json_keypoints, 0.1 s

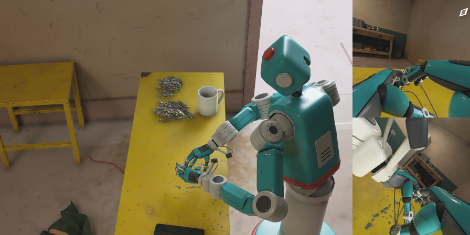R 276 278 579, -4 40 -91, 37 85 36, 59, tips 10 -1 82, 14 67 83, 2 67 83, -8 67 80, -16 57 71. L 306 288 580, 75 -54 -38, -62 -77 -15, 63, tips 10 8 81, 14 -70 82, 3 -70 83, -8 -71 80, -19 -68 68. Camera -598 1127 1857, 57 -50 -65, -67 -74 -2
{"right": {"points": [280.1, 229.8, 689.1, 261.1, 244.7, 565.1, 290.3, 311.9, 593.6], "thumb": [10.2, -1.3, 81.8], "index": [14.1, 67.2, 82.9], "middle": [2.5, 67.3, 83.3], "ring": [-8.0, 66.6, 79.9], "little": [-16.3, 56.6, 71.1]}, "left": {"points": [215.3, 351.8, 625.5, 280.0, 255.5, 573.8, 331.7, 319.7, 586.2], "thumb": [10.0, 7.9, 81.2], "index": [13.8, -69.7, 82.0], "middle": [2.6, -69.9, 82.6], "ring": [-8.2, -70.5, 80.2], "little": [-18.6, -68.3, 67.8]}}

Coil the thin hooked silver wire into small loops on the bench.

{"right": {"points": [279.2, 227.7, 694.3, 260.1, 242.5, 570.3, 289.4, 309.8, 598.8], "thumb": [12.6, -2.1, 80.9], "index": [13.8, 65.0, 83.6], "middle": [2.3, 66.4, 83.5], "ring": [-7.5, 64.0, 80.3], "little": [-17.6, 61.9, 69.5]}, "left": {"points": [214.3, 353.8, 622.7, 279.1, 257.5, 570.9, 330.8, 321.8, 583.4], "thumb": [9.8, 8.3, 81.2], "index": [13.6, -69.1, 81.9], "middle": [2.8, -69.5, 82.3], "ring": [-8.1, -70.6, 80.1], "little": [-18.1, -68.7, 67.1]}}
